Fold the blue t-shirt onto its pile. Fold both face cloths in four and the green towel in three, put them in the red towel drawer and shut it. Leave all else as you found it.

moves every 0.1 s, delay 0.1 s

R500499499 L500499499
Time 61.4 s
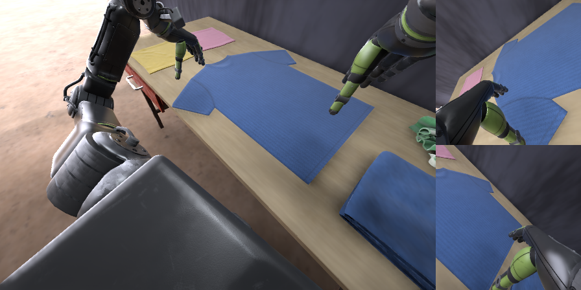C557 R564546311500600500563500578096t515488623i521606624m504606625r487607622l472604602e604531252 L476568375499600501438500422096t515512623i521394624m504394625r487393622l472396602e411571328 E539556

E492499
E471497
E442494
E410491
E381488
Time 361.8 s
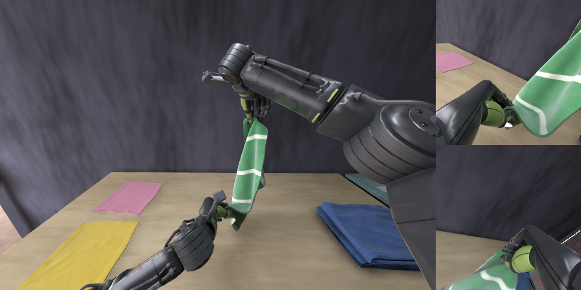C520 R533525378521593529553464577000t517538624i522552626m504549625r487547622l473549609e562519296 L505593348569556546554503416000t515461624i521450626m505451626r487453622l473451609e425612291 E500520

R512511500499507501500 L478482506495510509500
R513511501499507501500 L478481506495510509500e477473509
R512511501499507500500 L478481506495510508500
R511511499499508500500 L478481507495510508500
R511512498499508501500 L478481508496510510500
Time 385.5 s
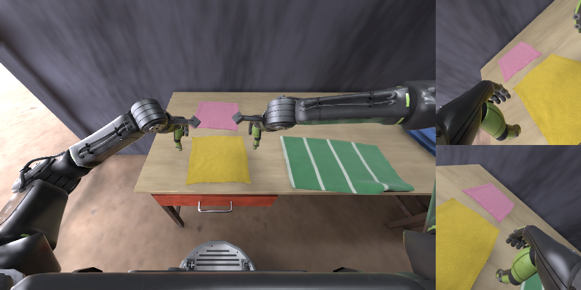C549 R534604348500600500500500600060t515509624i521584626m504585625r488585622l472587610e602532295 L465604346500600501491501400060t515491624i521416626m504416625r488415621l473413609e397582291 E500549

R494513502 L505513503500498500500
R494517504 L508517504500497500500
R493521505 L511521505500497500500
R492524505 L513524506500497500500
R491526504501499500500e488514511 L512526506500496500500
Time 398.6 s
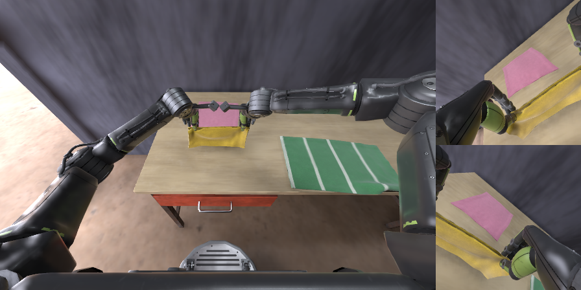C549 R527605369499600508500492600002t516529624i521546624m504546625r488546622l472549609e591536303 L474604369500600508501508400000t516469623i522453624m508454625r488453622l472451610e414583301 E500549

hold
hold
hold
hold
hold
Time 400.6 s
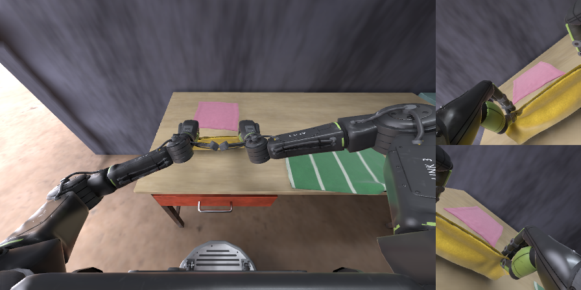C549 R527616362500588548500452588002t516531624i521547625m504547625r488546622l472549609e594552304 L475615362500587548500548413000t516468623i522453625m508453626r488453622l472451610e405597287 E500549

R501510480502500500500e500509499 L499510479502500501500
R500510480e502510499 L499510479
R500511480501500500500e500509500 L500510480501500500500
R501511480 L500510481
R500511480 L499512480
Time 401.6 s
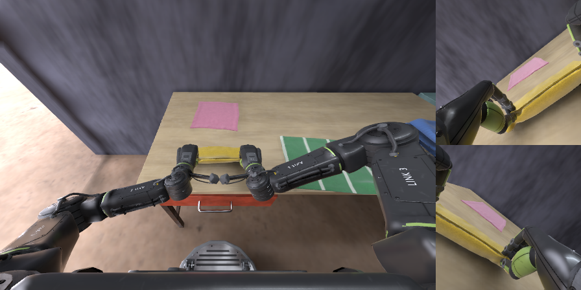C549 R527628341500587550500450587002t516531624i521548625m504547625r488546622l472549609e594564303 L475628341500586550500550414000t516468623i522453625m508453626r488453622l472451610e401605275 E500549

R500510481e504519494 L499510481e498505490
R500509482 L499510483
R501508485 L500508485
R501506489 L500505488
R500504492e504509496 L500504492
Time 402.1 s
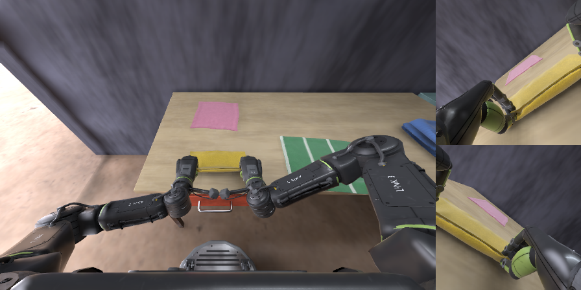C549 R527634333500586550500450586002t516531624i521548625m504547625r488546622l472549609e594572301 L475633333500586550500551414000t516468623i522453625m508453626r488453622l472451610e400608270 E500549

R500501496 L500501496
L500500498
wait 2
Rt503530488r500501500 Lt503470487i497518491
Rt502523492i499490495m501497497r499506500l499505500 Lt501477492i498509496m497503497r499495501l499495500
Rt500507498i500507500m500511500r499512500l499513501 Lt500494498i500491501m497491499r500490500l499487501
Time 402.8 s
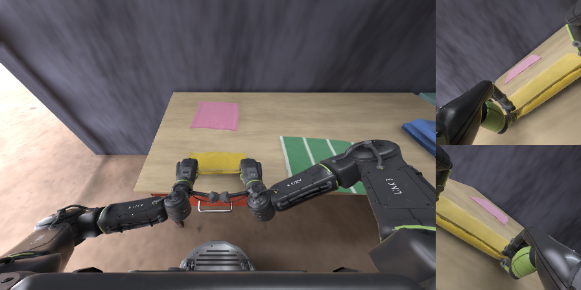C549 R527634332500587550500450587002t516531624i521548625m504547625r488547622l472549609e595574300 L475634332500586550500550414000t516468623i521453625m508453626r488453622l472451609e400608270 E500549

Rt499496501i500518501m500518500r500515500l500518500 Lt499505501i500482501m498482500r500481500l500482500
Rt499493501i499517501m500515500r500517501 Lt499508501i500482500m499482499r500486500l501487500
Rt499491501i498515499m500512500r500511500l501506499 Lt499510502i500485499m499486500r500492500l501494499
Rt500496500i499506499m500505500l501504499 Lt500505501i500494500m499495500r500495500l501496499
Rt500499500i500501500 Lt500501500i500499500
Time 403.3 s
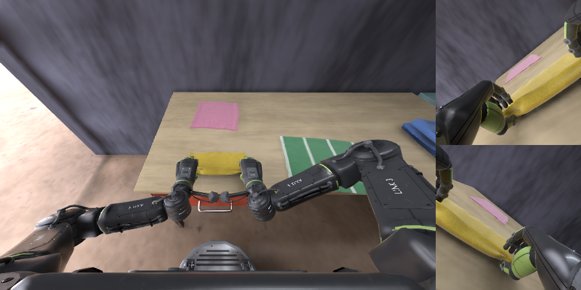C549 R527634332501586550500450586028t515525624i521569625m504567625r487568622l472567609e595574300 L475634332499586550500550414028t515474625i521431625m504431625r487434622l472433609e400608270 E500549

Rt500501500 Lr500498500
hold
Li500501500
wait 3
R500497495 L500497495
R501495491499499500500 L500495491499500500500
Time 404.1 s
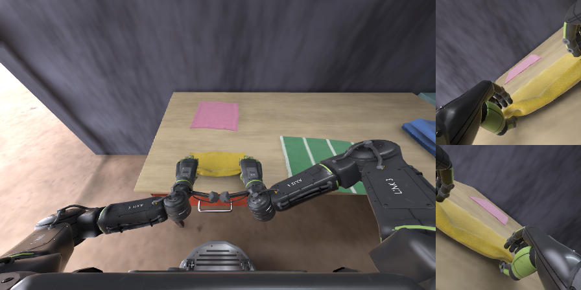C549 R527634332501586550500450586028t515526624i521568626m504568625r487568622l473570609e595574300 L475633331500586550500550414027t515474624i521432625m504432625r487432622l473430609e400608269 E500549

R501493486498499501500 L499493487
R502491483498500501500 L499490484498500500500
R504487482497500500500 L496487482496500500500
R506483483494500500500e509487497 L493483483494499500500e495494503
R509480488491500500500e515479496 L490480488491499500500
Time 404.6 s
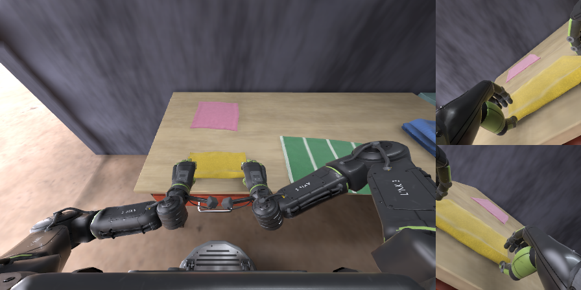C549 R529628323499590545500455590027t515526624i521568626m504568625r487568622l473570609e598571299 L473628323500589545501545411027t515474624i521432625m504432625r487432622l473430609e398607269 E500549

R511478493488500499500e521473493 L487479493488500500500
R513479498488498499500e524471487 L485479497488502500500
R509484501492497499500e518477489 L488484500491502501500
R504492500 L494492501
L498497500499501500500
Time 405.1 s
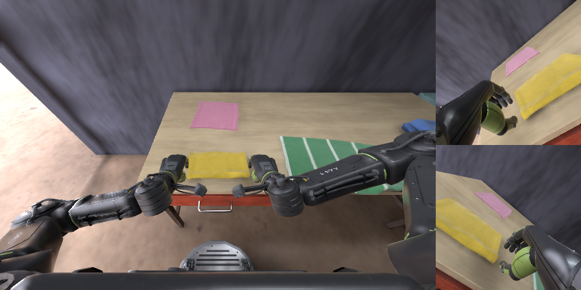C549 R533620322499596530496470595027t515526624i521568626m504568625r487568622l473570609e607560294 L467619321499596529499529404027t515474624i521432625m504432625r487432622l473430609e394600273 E500549

hold
hold
R499498501499498500500t500494500i500506500m500506500r500506500l500506500 L499498500t500506500i500494500m500494500r500494500l500493500
R499496503498495500500t500482500i500518500m500515500r501512500l500518501 L497496502499500500500t500516500i500483500m500485500r500485500l500485501
R499494505498493499500t500477500i500522500m500521500r501520500l500520500 L496495504498500500500t500515500m500485500r500485500
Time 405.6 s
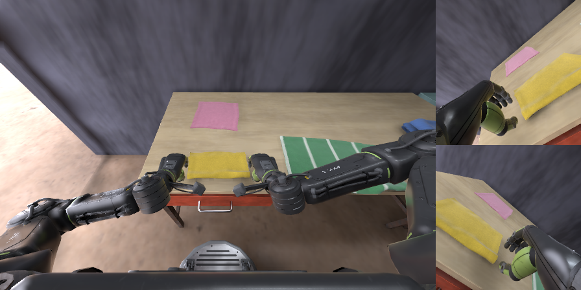C549 R533619322498596528493472596041t515519624i521575626m504575625r487574622l472579610e609558293 L466619322500596528498528404040t515481624i521425626m504425625r487425622l472422610e393599272 E500549

R498494506498491498500m500517500r500518500 L495494504498501500500
R496493508497489497500l500506498 L493493505497501500500t500504500l500497499
R496492510496487497500 L491492507496501500500
R496492510495486498500e506480492 L491492507496501500500
R496491510495486498500 L492492507496501500500l500499500
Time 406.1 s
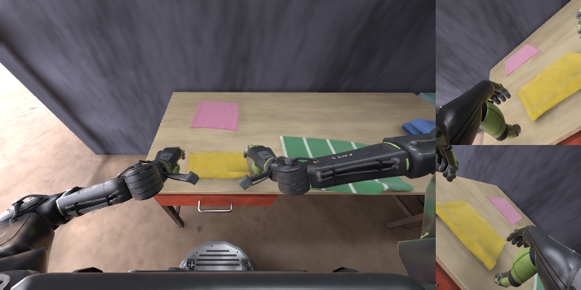C549 R531615328497598520468480593075t515502624i521591626m504592625r487592622l472593608e612550289 L462615325500598521496521402060t515491624i521416625m504416625r487416622l472414609e389594273 E500549

R496491510496486498500 L491491507497501501500
R495491510496486498500 L491491507497501500500
R495491510496486497500 L492491507496502500500
R496491510496486497500 L491491507496502500500
R496492510495487498500 L491492507497501500500
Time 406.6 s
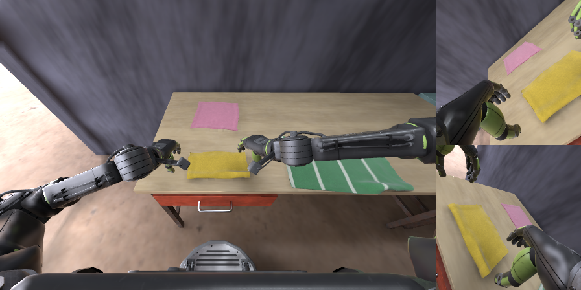C549 R529612333498599512446489583075t515502624i521591626m504592625r487592622l472593608e613540288 L458611329500599515494515401060t515491624i521416625m504416625r487416622l472413609e386588274 E500549

R495492510495487498500 L492492507497501500500
R494493509496486497500 L491492507496501501500
R492495508497486498500 L491492507496501500500
R490498506498486499500e490495508 L490492507497501500500
R488501504498486499500e489499510 L490492507499502500500
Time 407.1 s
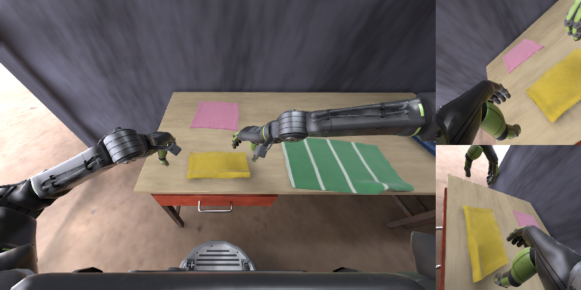C549 R524609338500600504424497565075t515502624i521591626m504592625r487592622l472593608e607533291 L452607333500600508491508401060t515491624i521416625m504416625r487416622l472413609e384584274 E500549

R486504502499485500500 L490493506499502500500
R484506501499485500500 L489494506498502500500
R484507501499485500500 L489493506498502500500
R484506502500485500500 L489493507499502500500
R484506501500486499500 L490493507499502500500
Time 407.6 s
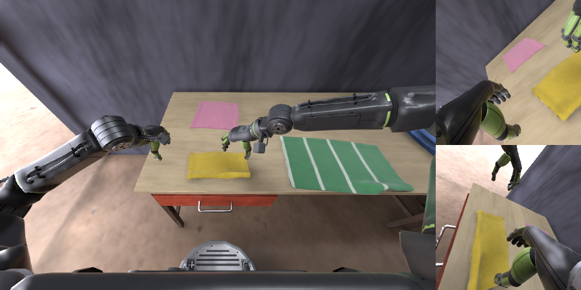C549 R516613339499600502410498544075t515502624i521591626m504592625r487592622l472593608e600535297 L447604337500600505488505401060t515491624i521416625m504416625r487416622l472413609e381580272 E500549

R484507501499485499500 L489494507498502500500
R484507501499485500500 L489494506
R484507501499485500500 L489493507499501500500
R485509500499485500500 L489493508498502500500
R486512500499486500500 L488493509498502501500
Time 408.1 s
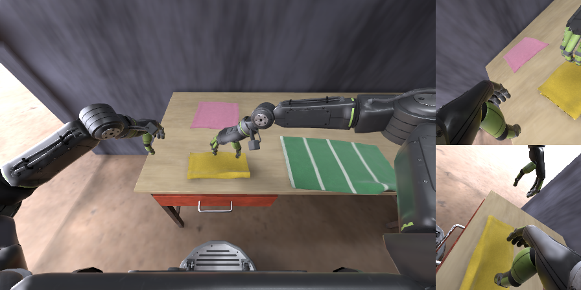C549 R507617340500600500401500517075t515502624i521591626m504592625r487592622l472593608e593545304 L441601341501600501484502401060t515491624i521416625m504416625r487416622l472413609e379577271 E500549

R488517500500489500500e485518509 L487493510
R490521500500492500500e487517507 L486493512500500500500
R492522499500494500500e488517506 L487494512e498494500
R494521499500495501500e489516505 L489495511
R497517499501497501500e493514503 L491496508
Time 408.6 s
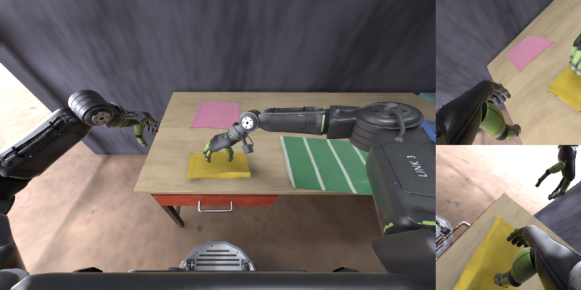C549 R501628340500600499400500501075t515502624i521591626m504592625r487592622l472593608e586554308 L433598347500600500484500401060t515491624i521416625m504416625r487416622l472413609e379574271 E500549

R499512499501498500500 L495496506
R500505499 L498497502
L500498500
hold
hold
hold
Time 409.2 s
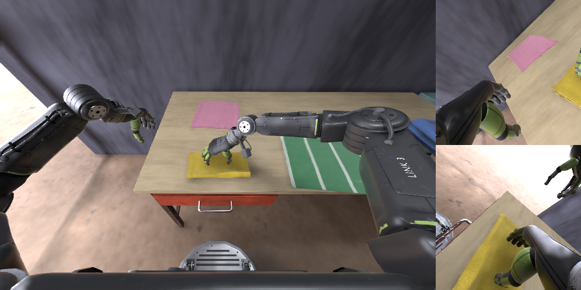C549 R501631340500600500400500499075t515502624i521591626m504592625r487592622l472593608e585556308 L431597349500600501484501401060t515491624i521416625m504416625r487416622l472413609e379573272 E500549

hold
L502499499
hold
L502499499
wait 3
R501500499
R501503499
R501504499
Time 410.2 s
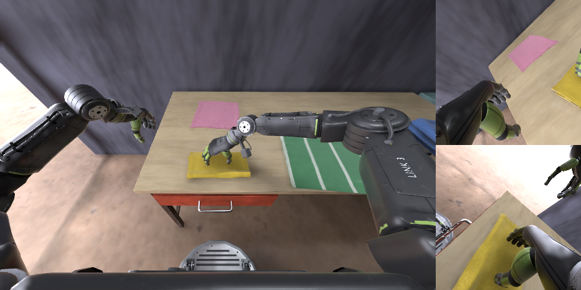C549 R501632340500600500400500499075t515502624i521591626m504592625r487592622l472593608e585557308 L432597349500600501484501401060t515491624i521416625m504416625r487416622l472413609e379574272 E500549

R501504499
R501504499
R501504499
R501504499
R501505499
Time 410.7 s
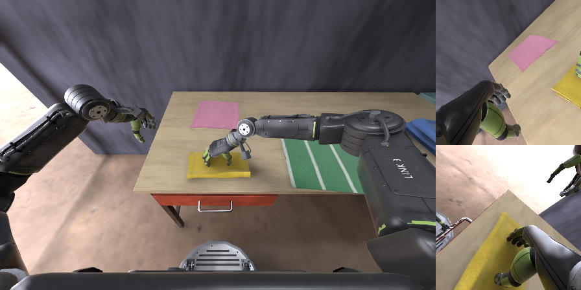C549 R501634340500600500400500499075t515502624i521591626m504592625r487592622l472593608e585559308 L432597349500600501484501401060t515491624i521416625m504416625r487416622l472413609e379574272 E500549

R501505499
R501505499m501500500
R501505499 L501499499
Ri499501499
hold
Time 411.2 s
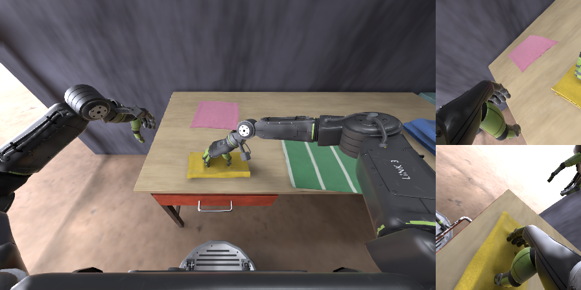C549 R501635340499600500400499499075t515501624i521591626m504591625r487592622l472593608e585560308 L432597350500600501484501401060t515491624i521416625m504416625r487416622l472413609e379574272 E500549

Rt500502500m500501500
Ri500502500
Rt499502501m500502501
hold
Rt500507501i500494501m500495501r500495500l500495501
R501505499t500504499i500494500
Rm500495500l500494501
Rt500504500i500495500m500495500r500495500l500494500
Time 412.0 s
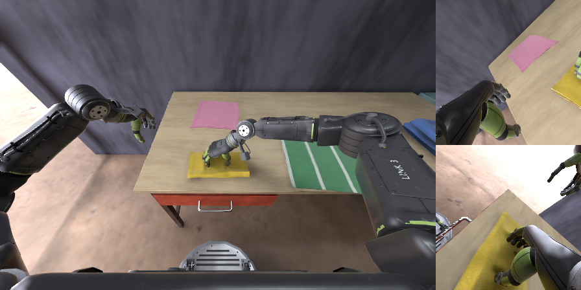C549 R500635341499600500400499499070t515503624i521588625m504588625r487588622l472587609e585560308 L432597350500600501484501401060t515491624i521416625m504416625r487416622l472413609e379574272 E500549

Rt500507500i500494500m500495500r500495500l500494500
Ri500494500r500495500l500495500
Rt500507500i500494500m500495500r500495500l500494500
R503504498t500507500i500494500m500495500r500495500l500494500
Rt500507501m500495501r500495500l500494500
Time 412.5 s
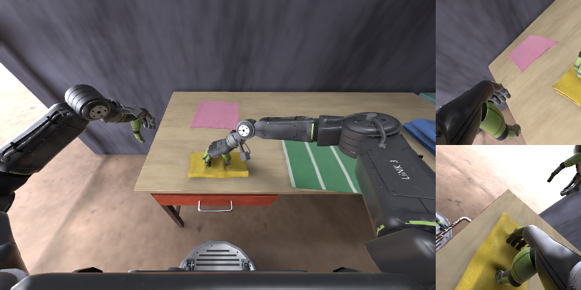C549 R500635341499600500400499499060t515508624i521583625m504583625r487581622l472577609e585560308 L432597350500600501484501401060t515491624i521416625m504416625r487416622l472413609e379574272 E500549

R503505498i500494501m500496501r500495500l500494500
Rt500506500i500495500m500496500r500495500l500494500
Rt500505500i500495500m500495500r500495500l500495500
Rt500505500i500495500m500495500r500495500l500495500
Rt500506500i500495500m500496500r500495500l500495500
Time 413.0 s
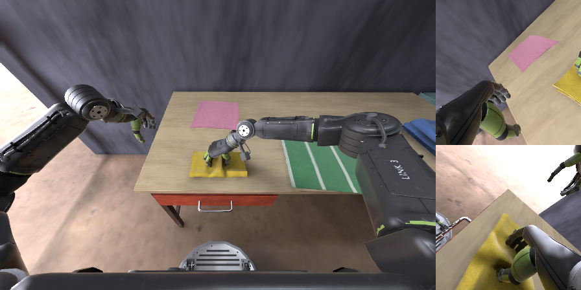C549 R501635341499600500400499500051t515512624i521578625m504577625r487573622l472568609e585560308 L432597350500600501484501401060t515491624i521416625m504416625r487416622l472413609e379574272 E500549

Ri500495500m500496500r500494500l500495500
Rt500506500i500495500m500496501r500494500l500495500
Rt500506500i500495500m500496501r500494500l501495500
R503504498t500506500i500495500m500496500r500494500l501495500
Rt500506500i500495500m500495500r500494500l500495500
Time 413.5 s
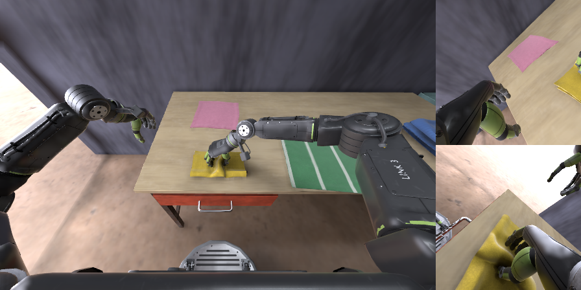C549 R501635341499600500400499500042t515517625i521574626m504573625r487566622l473561609e585560308 L432597350500600501484501401060t515491624i521416625m504416625r487416622l472413609e379574272 E500549

Rt500507500i500494500m500495500r500494500l500495500
R502505498t501507500i500494500m500495500r500494499l500495500
Rt501507500i500494500m500495500r500494499l500495500
Rt501508499i500494499m500495500r500494500l500495500
Rt500508499i500494499m500495500r500495500l500495500
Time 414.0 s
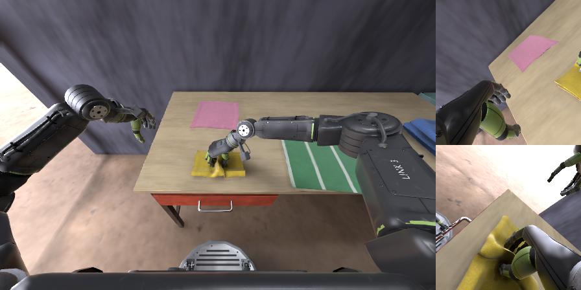C549 R501635341500600500400500500029t515523625i521567626m504565625r487557622l472553609e585560308 L432597349500600501484501401060t515491624i521416625m504416625r487416622l472413609e379574272 E500549

Rt500508500i500494500m500495501r500495500
Rt500507500m500496500r500494500
Rt500502500i500495500m500495500r500494500
R503505498i500493500m500494500r500495500
Ri500493499
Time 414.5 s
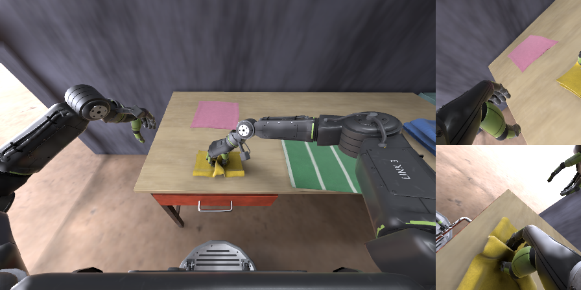C549 R500635341500600500400500500020t515525625i521562626m504559626r487549622l472549609e585560308 L432597350500600501484501401060t515491624i521416625m504416625r487416622l472413609e379574272 E500549

Rt500502499i500493499m500494499
Ri500492499m500494499
Rm500495500
Ri500494500m500495500
Ri499499500m500494500
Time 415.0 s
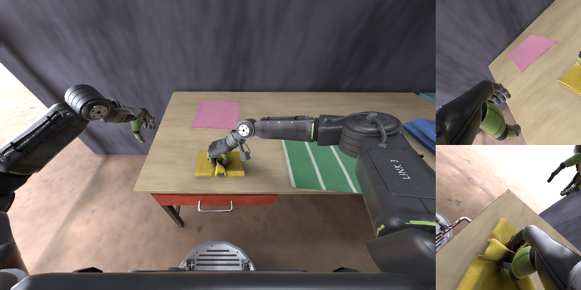C549 R500635341500600500400500500014t515525625i522554626m504553626r487547622l472549609e585560308 L432597349500600501484501401060t515491624i521416625m504416625r487416622l472413609e379574272 E500549

Rt500510499i499495498m500498499
Rt502524494i499488495m501494497
Rt504536487i499483492m501491495
Rt504539484i498482491m501489495
Rt504538484
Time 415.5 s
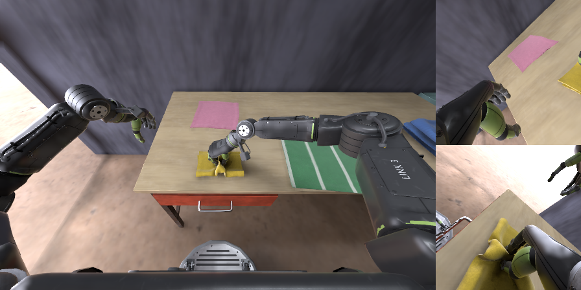C549 R501635340500600500400500499006t515529624i520550626m504551625r487547622l472549609e585559308 L432597349500600501484501401060t515491624i521416625m504416625r487416622l472413609e379574272 E500549

hold
Rt504537484i498480491m500489495
hold
Rt504538484i497479490m501488495
R502505499
Rm503489495
Rt505540483i497480490m503489495
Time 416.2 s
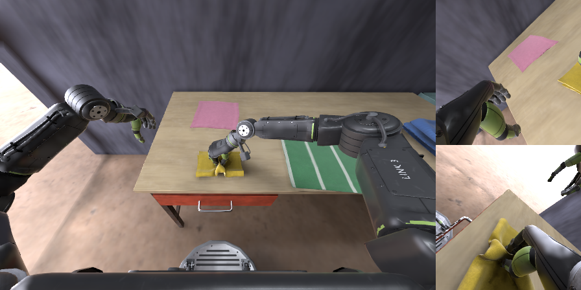C549 R501635341500600500400500499004t515530625i522549625m502549626r487547622l472549609e585559309 L432597350500600501484501401060t515491624i521416625m504416625r487416622l472413609e379574272 E500549

R502505499
hold
R502504499
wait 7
R502505499
hold
R502504499
hold
hold
hold
hold
R502505499
hold
hold
R501499499
R501497499
R501493499m503488494
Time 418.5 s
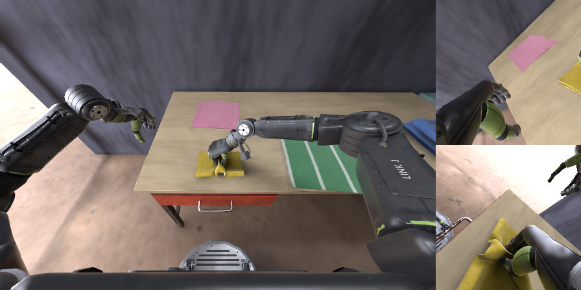C549 R501635340500600500400500499004t515531625i522550625m502549626r487547622l472549609e585559308 L432597349500600501484501401060t515491624i521416625m504416625r487416622l472413609e379574272 E500549

R501486499
R501480498
R501477498
R501477499
R500477499499500500500e500486500 Le501501501
